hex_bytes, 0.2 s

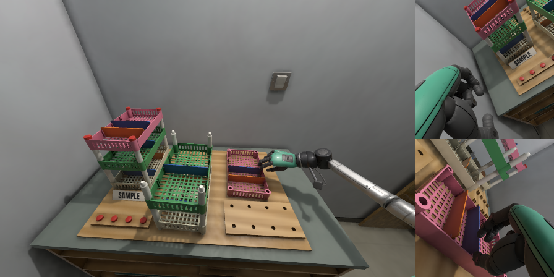R 274 483 465, -32 85 41, -92 -39 9, 22, tips 15 29 125, 23 65 126, 6 65 126, -10 40 66, -21 39 59. L -465 199 79, 0 100 0, -5 0 -100, 19, tips 17 -23 107, 17 -71 107, 7 -44 74, -10 -40 66, -21 -39 60. Base. Camera 1441, 0 56 83, 100 0 0

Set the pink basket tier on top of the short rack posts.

8117E981D806807811C6D800800800800800800800800800800800800800800800800800800800800800CD7800800800800800800800800800800800800800800800800800800
